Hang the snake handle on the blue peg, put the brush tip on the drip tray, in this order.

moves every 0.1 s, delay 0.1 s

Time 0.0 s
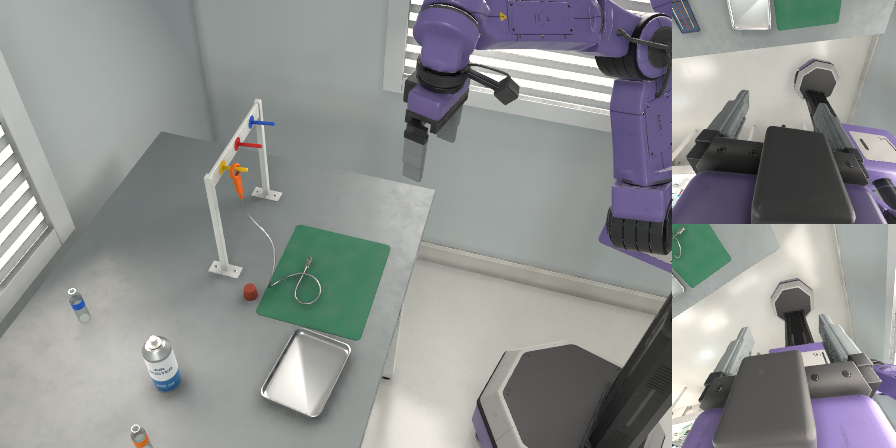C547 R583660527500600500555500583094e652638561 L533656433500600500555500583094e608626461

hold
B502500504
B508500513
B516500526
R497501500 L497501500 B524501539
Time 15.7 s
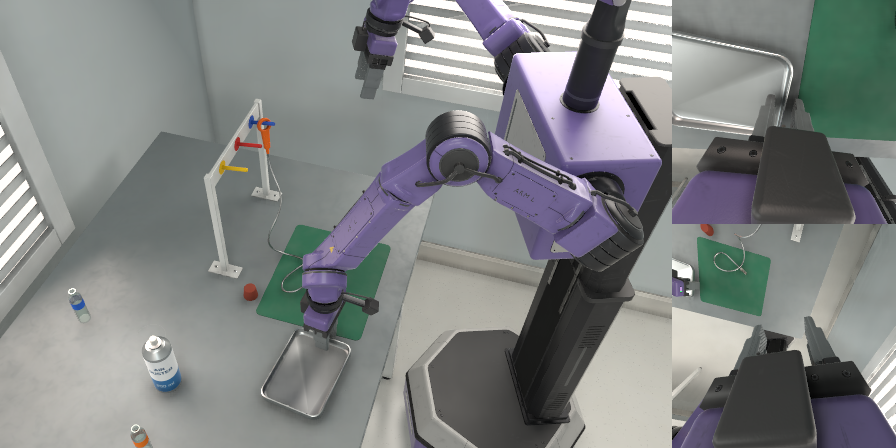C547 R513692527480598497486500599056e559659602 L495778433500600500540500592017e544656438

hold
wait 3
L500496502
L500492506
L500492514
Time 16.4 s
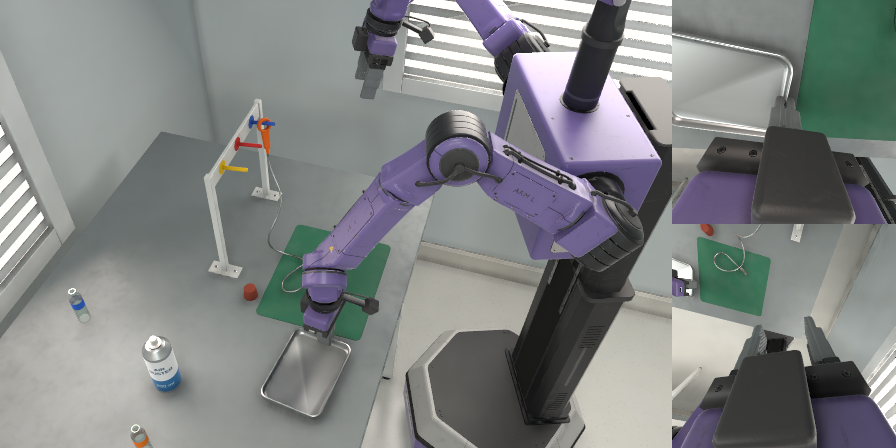C547 R513692527480598497486500599056e559659602 L495778433501600500540499592002e545656438

L499495522
L499497527e502499510
L498498527e501500507
L498501521e499502502
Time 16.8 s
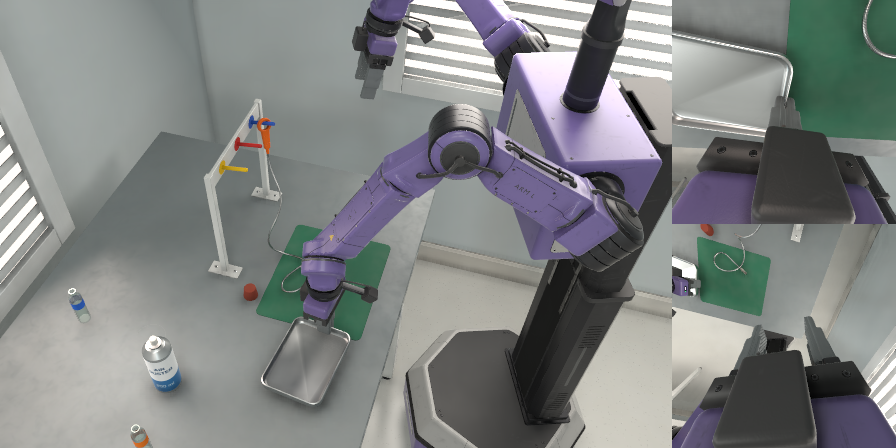C547 R513692527480598497486500599056e559659602 L494776440501600500540499592002e545655441

L499505514500500501524e498503500
Le498503499
hold
hold
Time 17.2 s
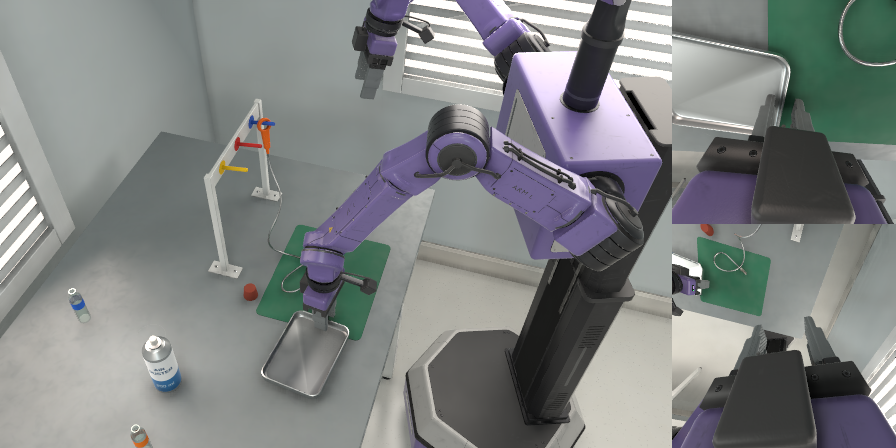C547 R513692527480598497486500599056e559659602 L494778444500600500540500592026e545656441

hold
hold
L500489500
L500477500500501500492
L499467502500505500500
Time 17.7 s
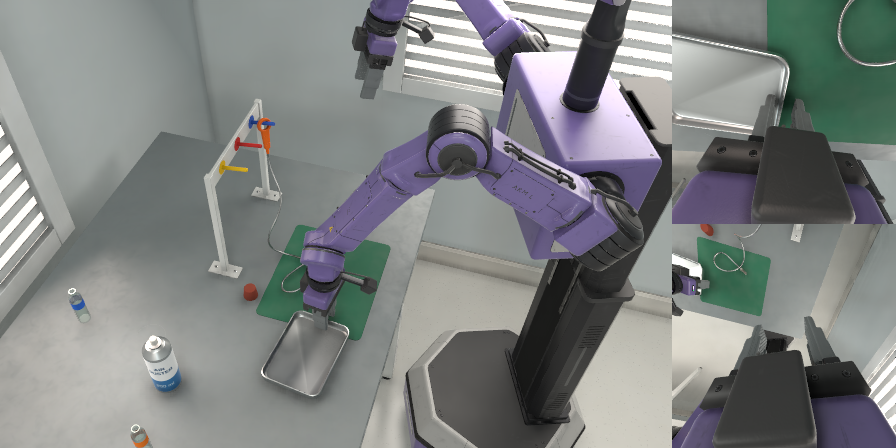C547 R513692527480598497486500599056e559659602 L494775444500600500540500592026e546654441

L497464506500511500500
L496471509500517500500
L494480511500522499500
L493488513500524499500
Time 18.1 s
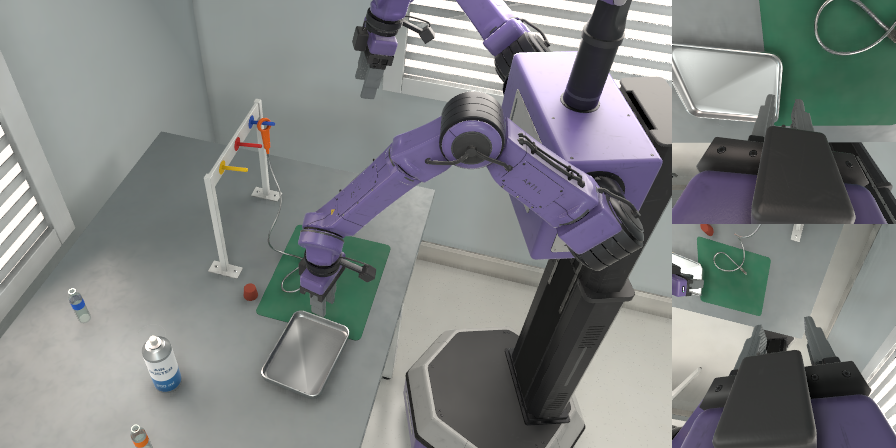C547 R514692527479598497486500599056e559659602 L493766446500600500553500585018e549649440

L492491513500526500500
L493492513500526500500
L493492514500526500500
L493492514500526500500
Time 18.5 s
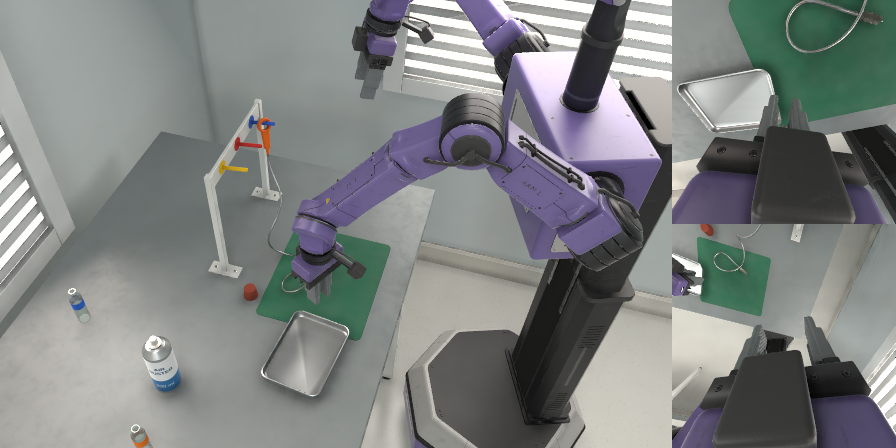C547 R513692527480598497486500599056e559659602 L491763450500600500574500567018e549649439

L492492514500526500500
L492493514500526500500
L492494514500526500500
L493496514500526500500
